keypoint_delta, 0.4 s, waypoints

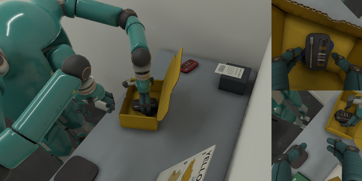R -175 575 550, 2 96 27, 97 -9 24, 53, tips 0 -36 146, 12 35 147, -12 35 147. L -21 723 722, 0 100 0, -6 0 100, 81, tips 0 50 146, 12 -48 147, -12 -49 147. Base. Camera 759, -6 67 74, 100 8 0

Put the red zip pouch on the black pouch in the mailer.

Rt500500500m500500500 L499419517495500505503501496t500500500i500500500m500500500 B500500500
